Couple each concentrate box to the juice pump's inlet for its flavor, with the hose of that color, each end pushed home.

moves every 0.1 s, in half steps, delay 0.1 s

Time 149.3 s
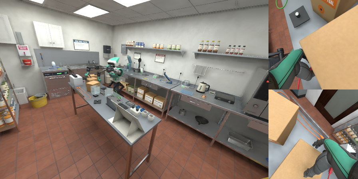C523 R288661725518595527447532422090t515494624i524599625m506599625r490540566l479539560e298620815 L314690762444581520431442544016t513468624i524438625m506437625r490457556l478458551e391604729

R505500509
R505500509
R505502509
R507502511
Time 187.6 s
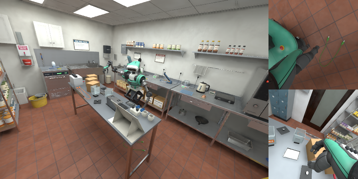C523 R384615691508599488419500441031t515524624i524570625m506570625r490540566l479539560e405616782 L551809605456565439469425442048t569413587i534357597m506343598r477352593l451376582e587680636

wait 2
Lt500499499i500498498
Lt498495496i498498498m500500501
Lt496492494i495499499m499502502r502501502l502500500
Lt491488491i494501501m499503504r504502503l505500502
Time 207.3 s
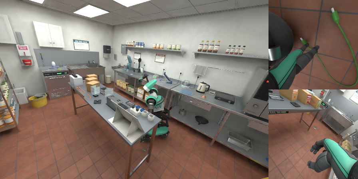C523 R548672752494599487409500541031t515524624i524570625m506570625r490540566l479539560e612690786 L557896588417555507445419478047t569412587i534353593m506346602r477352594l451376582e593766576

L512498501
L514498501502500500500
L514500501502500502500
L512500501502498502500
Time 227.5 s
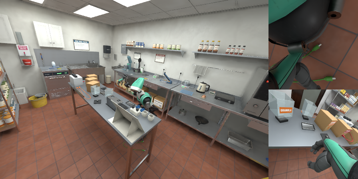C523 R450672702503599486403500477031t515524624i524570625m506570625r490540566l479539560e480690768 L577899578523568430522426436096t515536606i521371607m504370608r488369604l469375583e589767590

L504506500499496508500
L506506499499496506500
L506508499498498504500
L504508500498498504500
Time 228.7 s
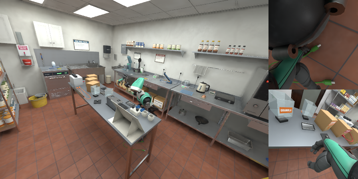C523 R450672702503599486403500477031t515524624i524570625m506570625r490540566l479539560e480690768 L578905578521567429528426438096t515536606i521371607m504370608r488369604l469375583e584771599

L500510502
L500498498i500498500
L500494496i500495499m500496499
Lm500495499
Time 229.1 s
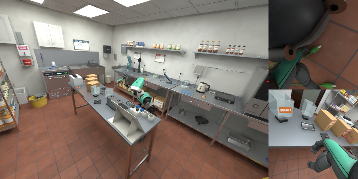C523 R450673702503599486403500477031t515524624i524570625m506570625r490540566l479539560e480690768 L578906579521569431529428436096t515536606i521374609m504373609r488369604l469375583e578772603

Li501496498m500498500
hold
hold
L498496496i501496497
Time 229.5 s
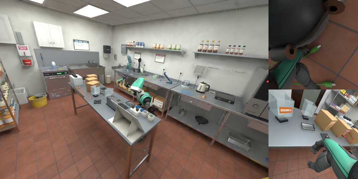C523 R450672702503599486403500477031t515524624i524570625m506570625r490540566l479539560e480690768 L579906578521569430528428437096t515537606i521371608m504370608r488369604l469375583e581771600

L499494494m499499499
L499496488
L502498484i500501501
L502498480i499503502m500501501
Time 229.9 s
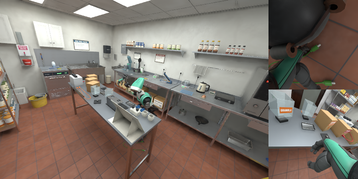C523 R450672702503599486403500477031t515524624i524570625m506570625r490540566l479539560e479690768 L578905577521568430528427438096t515537606i522367605m504369608r488369604l469375583e582771599

L504498480m500501501
L506500481
L506500481
hold
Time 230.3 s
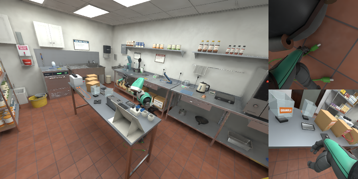C523 R450672702503599486403500477031t515524624i524570625m506570625r490540566l479539560e480690768 L579905573521567429528426438096t515537606i521370607m504369608r488369604l469375583e581771599

L502500496
hold
hold
hold
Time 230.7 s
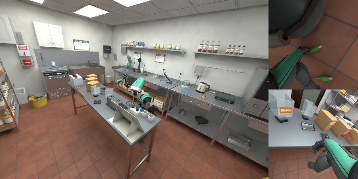C523 R450672702503599486403500477031t515524624i524570625m506570625r490540566l479539560e480690768 L580905572521567429528426438096t515537606i521370607m504370608r488369604l469375583e580771599

Lt505497502i501499499
Lt532477510i502496497m500497500r500499500
Lt558445506i504491494m500490500r498495499l499500501
Lt561414487i505489492m501481496r497493498l496501502
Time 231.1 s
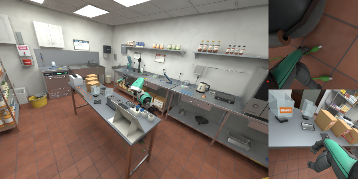C523 R450672702503599486403500477031t515524624i524570625m506570625r490540566l479539560e480690768 L580905572521567429528426438096t525531610i522369606m504369608r488369604l469375583e580771599

Lt529399466i504493495m500475488r496490495l493502502
Lt490412460i502496496m500478490r497494497l492500500
Lt473447476i501498498l495500499
Lt480480493i500501501m502481488
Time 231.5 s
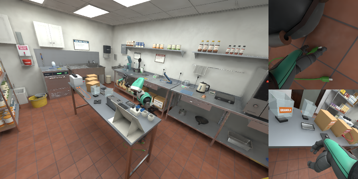C523 R450672703503599486403500477031t515524624i524570625m506570625r490540566l479539560e480690768 L580904572520571432530430436042t583420582i527358599m502368617r484358600l462376585e582770597

R501498494 L500502500500500500500t491496501i499517512m503489493r500504503l500501501
R501498494 Lt499501503i497542515m503512501r501521512l501509508
Lt501504504i497550506m503539499r503545513l505529515
Lt502504504i498541495m501549499r503553503l507545509
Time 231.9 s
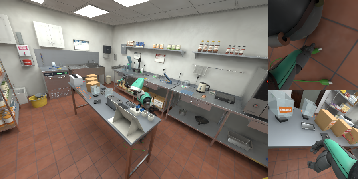C523 R450673702504599486403500477031t515524624i524570625m506570625r490540566l479539560e479691768 L581905573517575436532434432014t562400576i525378610m504364615r483365605l461378587e586769594

Li499520494r502540493l505539499
Li500509496l503524494
L500498500m500505496
L500484500l501505498
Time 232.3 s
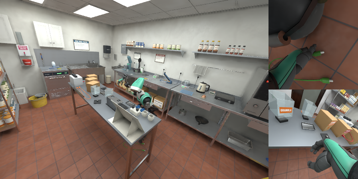C523 R450672702503599486403500477031t515524624i524570625m506570625r490540566l479539560e480690768 L580905573519572433531431435000t564404580i523418606m505413614r486420606l467426594e584770595

L500468500
L497460494498510498500
L493464491496522496500
L491476489495532493500
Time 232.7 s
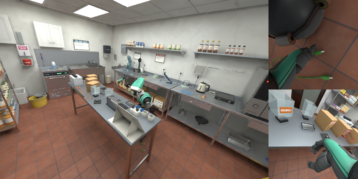C523 R450672702503599486403500477031t515524624i524570625m506570625r490540566l479539560e480690768 L580900572518571432529430434000t564404580i523420605m505416611r486421605l468431592e592766588

L489486487495536493500
L488492485495538493500
L488494483495538493500
L490494485495538491500
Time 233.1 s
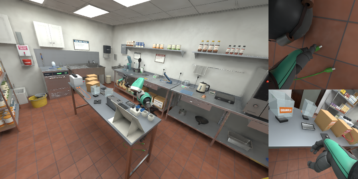C523 R450672702503599486403500477031t515524624i524570625m506570625r490540566l479539560e480690768 L577896569504568427509427432000t564404580i523420605m505416611r486421605l468431592e594763584

L488494483495538491500
L488494483495538493500
L490494483493538493500
L490492483493538493500
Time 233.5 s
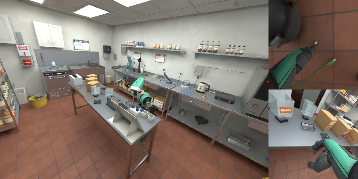C523 R450672702503599486403500477031t515524624i524570625m506570625r490540566l479539560e480690768 L574895566487566426487424436000t564404580i523420605m505416611r486421605l468431592e592763581

L488492483495538493500
L488494483495538493500
L488494485495538491500
L491496491495538493500
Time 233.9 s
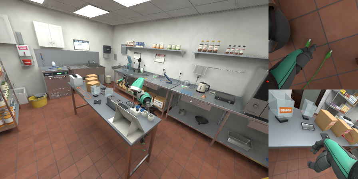C523 R450672702503599486403500477031t515524624i524570625m506570625r490540566l479539560e480690768 L571893562470563428467423446000t564404580i523420605m505416611r486421605l468431592e590762579

L490496497495538493500
L493500509494538495500
L492500519494538497500
L495502526494538497500
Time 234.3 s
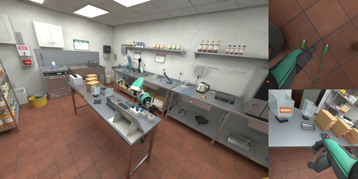C523 R450672702503599486403500477031t515524624i524570625m506570625r490540566l479539560e480690768 L568892562455562436450423461000t564404580i523420605m505416611r486421605l468431592e589762578

L495502526496538496500
L493502525496538496500
L491502525494538497500
L493504525494538497500
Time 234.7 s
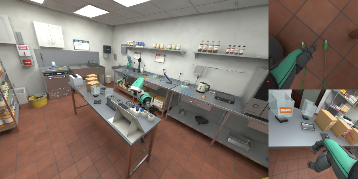C523 R450672702503599486403500477031t515524624i524570625m506570625r490540566l479539560e480690768 L566893567440562449439424478000t564404580i523420605m505416611r486421605l468431592e589763580

L495504526496538498500
L493502525496540498500
L493502525496538498500
L492502521494536497500
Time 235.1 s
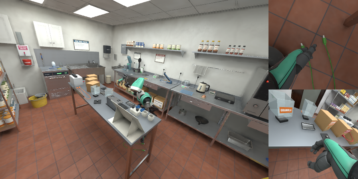C523 R450672702503599486403500477031t515524624i524570625m506570625r490540566l479539560e480690768 L564894573429561465435424499000t564404580i523420605m505416611r486421605l468431592e589764582

L492502521496534498500
L494500515496526498500
L497500512498518498500
L497500506
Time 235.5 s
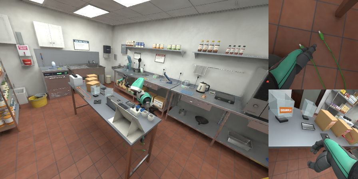C523 R450672702503599486403500477031t515524624i524570625m506570625r490540566l479539560e480690768 L563894578424562480435426516000t564404580i523420605m505416611r486421605l468431592e588764583

L500500502500504500500
L500500500
hold
hold
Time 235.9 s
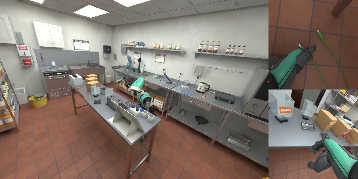C523 R450672702503599486403500477031t515524624i524570625m506570625r490540566l479539560e480690768 L562894579424562483435426520000t564404580i523420605m505416611r486421605l468431592e588764583

hold
hold
L500498498
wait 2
L500500500
hold
Li500498502
Lt501502501i501483507m500491505r500497502
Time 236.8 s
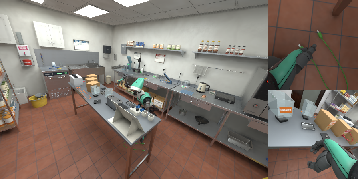C523 R450672702503599486403500477031t515524624i524570625m506570625r490540566l479539560e480690768 L562894579424562483435426520000t564404580i523420605m505416611r486421605l468431592e588764583

Lt503504503i505458505m500467509r498481509l498492504
Lt505506504i509448494m501442498r495454505l493473507
Lt505505503i509455481m501441481r492443491l486455498
Lt503504502m501463478r493456481l485456486
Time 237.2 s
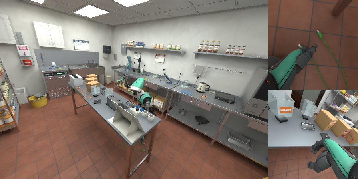C523 R450672702503599486403500477031t515524624i524570625m506570625r490540566l479539560e480690768 L562894579424562483435426520013t567408583i528379611m505381620r484399615l466421597e588764583

Lt501502502i502490490l490474483
Lt500502502m500496495r498491490
Lt499501502l499498497
L500500500m500499499
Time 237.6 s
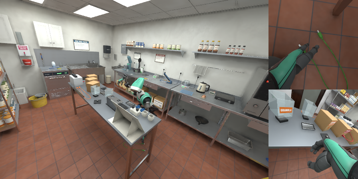C523 R450672702503599486403500477031t515524624i524570625m506570625r490540566l479539560e480690768 L562894579424562483435426520048t570412585i534354593m506344598r477355596l451378585e588764583

L498506500500500496500
L494512499501500490500
L492518499503500486500
L492520497503498486500
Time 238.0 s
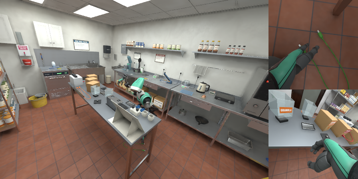C523 R450672702503599486403500477031t515524624i524570625m506570625r490540566l479539560e480690768 L562895579426565484433428519049t569412587i534354593m506343597r477352593l451377583e587765583

L492518499503498488500
L492514499503500488500
L496508500
hold
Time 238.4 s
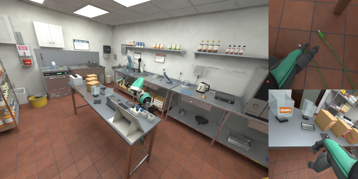C523 R450672702503599486403500477031t515524624i524570625m506570625r490540566l479539560e480690768 L561899579432571485427434517049t569412587i534354593m506343597r477352593l451377583e582767585

hold
L500500502
hold
L500500504498504500500
L499502508498508500500
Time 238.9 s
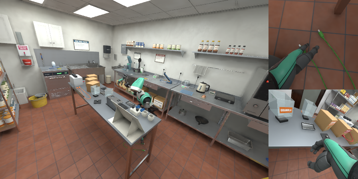C523 R450672702503599486403500477031t515524624i524570625m506570625r490540566l479539560e480690768 L560900578433572485426435517049t569412587i534354593m506343597r477352593l451377583e581767586

L499502512496510502500
L499502512496512502500
L499502510496512502500
L497504506
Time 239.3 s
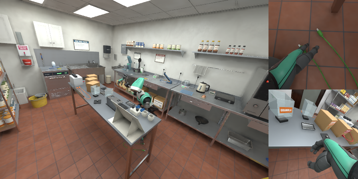C523 R450672702503599486403500477031t515524624i524570625m506570625r490540566l479539560e480690768 L560900581431572489428435525049t569412587i534354593m506343597r477352593l451377583e581768588

L500506502
L500508498
L500510500
L500510502
